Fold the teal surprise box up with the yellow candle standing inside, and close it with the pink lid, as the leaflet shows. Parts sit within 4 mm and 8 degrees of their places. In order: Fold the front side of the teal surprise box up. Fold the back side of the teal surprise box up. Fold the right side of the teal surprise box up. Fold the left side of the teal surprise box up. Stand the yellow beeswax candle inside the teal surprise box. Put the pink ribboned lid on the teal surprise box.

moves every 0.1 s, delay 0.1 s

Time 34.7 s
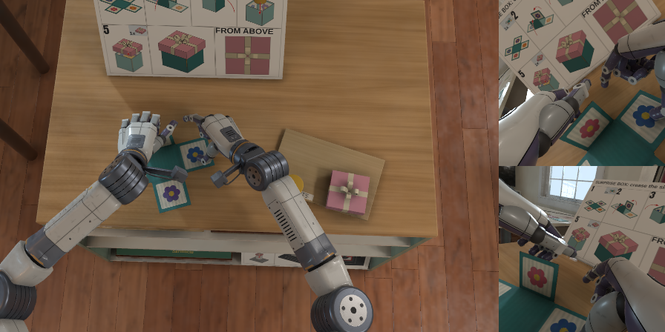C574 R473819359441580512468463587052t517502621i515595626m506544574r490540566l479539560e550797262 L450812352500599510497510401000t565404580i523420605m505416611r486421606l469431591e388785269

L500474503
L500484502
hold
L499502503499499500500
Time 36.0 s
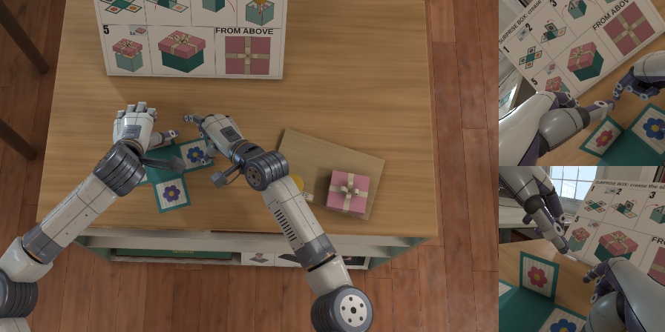C574 R473819359441580512468463587052t517502621i515595626m506544574r490540566l479539560e550797262 L450802352500600510498510401037t570455613i522401623m505405621r487412615l469423600e390780269

Lt469528498m500495501r500493502
Lt488511497r500496500l501497499
Lr500497500
hold
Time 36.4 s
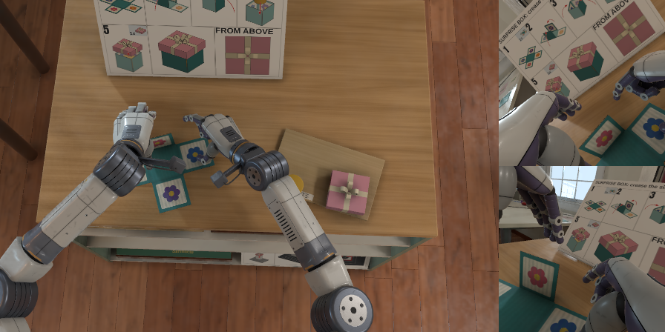C574 R473819359441580512468463587052t517502621i515595626m506544574r490540566l479539560e550797262 L450802352500600510498510401096t518510624i521394624m504394625r487396622l471396602e390780269

hold
L505501496503501499500t499492501i500508501m500506500r500509500l501506503
L510501489506501499500t499489501r500511500l501508504
L516503482512502499500t500492501i500507501m500506501r500505500
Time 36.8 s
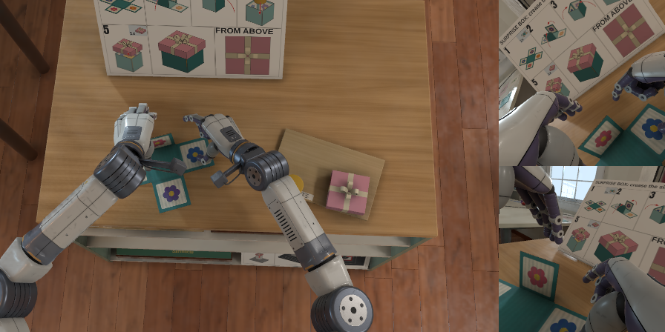C574 R473819359441580512468463587052t517502621i515595626m506544574r490540566l479539560e550797262 L451801351501599512497512401094t515507624i521400625m504397625r487399622l472399604e390780269

L519507477515502498500i500503500m500506500r500503500l500499500
L521510474518503498500t500495501i500503501m500503501l500501501e481517493
L521513473518503497500t500499500i500501500m500503500l500501500e483517493
L521513473518503498500t500496500i500501500m499500500l500502501
